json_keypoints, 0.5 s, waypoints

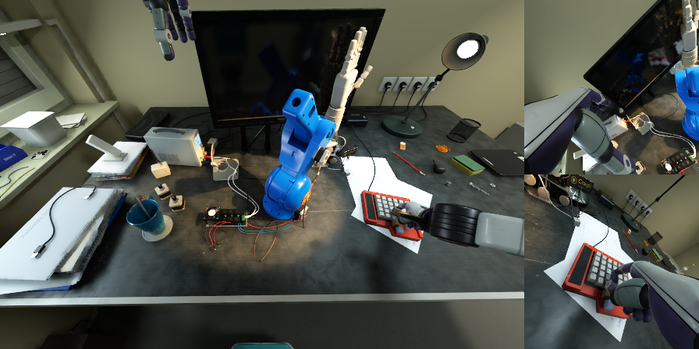R 393 -436 52, 0 0 -100, 83 -56 0, 0, tips 33 78 95, 29 110 116, 5 29 74, -8 26 69, -19 28 65. L 502 135 509, 0 0 -100, -100 0 0, 93, tips 15 10 122, 21 -103 119, 4 -105 123, -13 -106 119, -28 -102 98. Camera 126 -1 577, 68 -1 -73, -1 -100 0
{"right": {"points": [392.7, -435.8, 172.3, 384.4, -430.1, 52.3, 401.0, -441.3, 52.3], "thumb": [32.9, 77.8, 94.7], "index": [28.6, 110.3, 115.6], "middle": [5.3, 28.8, 73.7], "ring": [-8.4, 26.2, 68.5], "little": [-19.5, 28.5, 64.7]}, "left": {"points": [502.3, 134.9, 628.6, 445.6, 134.9, 508.7, 558.7, 134.9, 508.5], "thumb": [15.0, 9.7, 122.0], "index": [21.2, -103.4, 119.1], "middle": [4.0, -104.9, 122.9], "ring": [-12.5, -105.6, 119.4], "little": [-28.3, -101.5, 98.4]}}

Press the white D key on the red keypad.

{"right": {"points": [390.5, -432.4, 155.4, 382.0, -426.7, 35.4, 398.6, -437.8, 35.4], "thumb": [33.1, 78.1, 94.9], "index": [28.4, 109.5, 116.3], "middle": [5.3, 28.8, 73.6], "ring": [-8.7, 26.4, 68.5], "little": [-18.6, 28.6, 64.4]}, "left": {"points": [502.5, 134.6, 628.5, 445.8, 134.6, 508.6, 558.9, 134.6, 508.4]}}
